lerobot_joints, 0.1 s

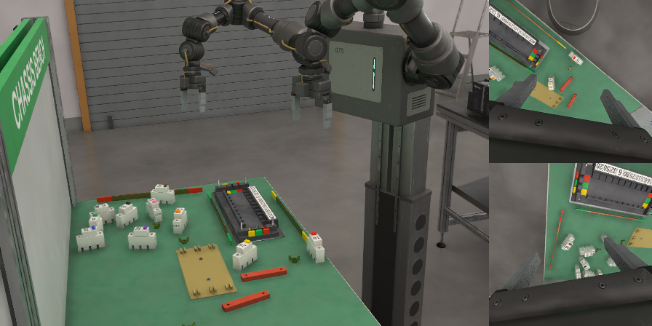R joints 0 108 -7 113 -66 17 118, 373 -559 332, 13 12 -98, 2 99 12, 110. L joints 132 9 -109 124 -56 28 -153, 382 61 417, 0 0 -100, 0 100 0, 110. Torso joints 920. Base. Camera 1507 1192 895, -57 -74 -35, -78 63 -4
{"right_j1.pos": -0.3, "right_j2.pos": 108.1, "right_j3.pos": -7.2, "right_j4.pos": 112.7, "right_j5.pos": -65.9, "right_j6.pos": 16.7, "right_j7.pos": 117.6, "right_grip.pos": 100, "left_j1.pos": 132.5, "left_j2.pos": 8.9, "left_j3.pos": -109.2, "left_j4.pos": 123.9, "left_j5.pos": -56.0, "left_j6.pos": 28.2, "left_j7.pos": -153.5, "left_grip.pos": 100, "t1.pos": 919.8, "forward.pos": 0.0, "left.pos": 0.0, "turn_left.pos": 0.0}

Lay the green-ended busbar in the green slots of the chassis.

{"right_j1.pos": 9.5, "right_j2.pos": 101.0, "right_j3.pos": -19.4, "right_j4.pos": 112.6, "right_j5.pos": -64.9, "right_j6.pos": 14.5, "right_j7.pos": 114.6, "right_grip.pos": 100, "left_j1.pos": 132.5, "left_j2.pos": 8.9, "left_j3.pos": -109.3, "left_j4.pos": 123.8, "left_j5.pos": -56.0, "left_j6.pos": 28.3, "left_j7.pos": -153.6, "left_grip.pos": 100, "t1.pos": 919.1, "forward.pos": 0.0, "left.pos": 0.0, "turn_left.pos": 0.0}
